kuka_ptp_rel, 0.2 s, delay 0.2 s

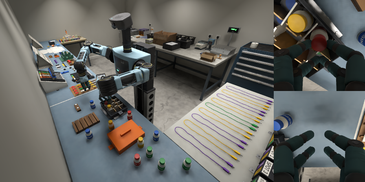R joints 114 74 -123 133 -92 78 -33, 355 -260 147, 0 0 -100, 0 -100 0, 18, tips 19 -17 131, 19 17 131, -19 17 131, -19 -17 131. L joints 93 5 -109 115 -95 72 65, 272 -47 91, 0 1 -100, 71 -71 -1, 23, tips 19 19 130, 19 -20 131, -19 -5 130, -19 6 130. Torso joints 716. Base. Camera 563 776 768, -49 -65 -57, -79 62 -3

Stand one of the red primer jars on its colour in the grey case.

R: PTP_REL {A1 -0.01, A2 -0.03, A3 0.00, A4 -0.05, A5 0.02, A6 -0.01, A7 -0.03}
R: GRIP(18.0)
L: PTP_REL {A1 0.05, A2 -0.10, A3 0.16, A4 -0.09, A5 0.16, A6 0.11, A7 -0.03}
L: GRIP(9.4)
L: SET_thumb({thumb_x 0.0, thumb_y 9.8, thumb_z 3.8})
L: SET_index({index_x 0.0, index_y -17.6, index_z 5.7})
L: SET_middle({middle_x 0.0, middle_y -13.5, middle_z 7.6})
L: SET_ring({ring_x 0.0, ring_y 14.8, ring_z 7.4})
